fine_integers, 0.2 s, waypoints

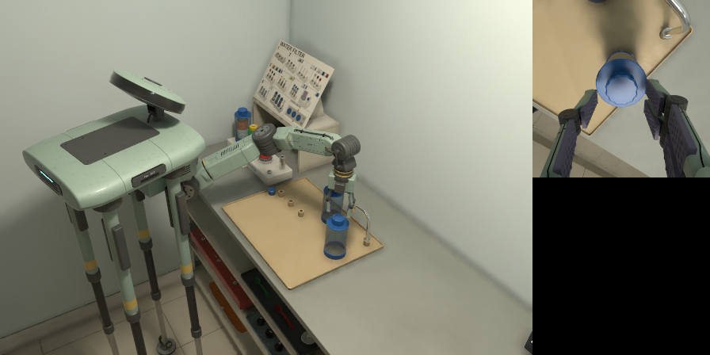R 489 -532 205, 0 0 -100, 43 -91 0, 57. Base. Camera -617 -1264 1243, 59 57 -57, 70 -72 0
48894,-53185,20460,-30657,-6845,-36,5684,0,0,0

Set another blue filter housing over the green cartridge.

48924,-53234,17730,-30664,-6838,-20,5687,-5,-16,0
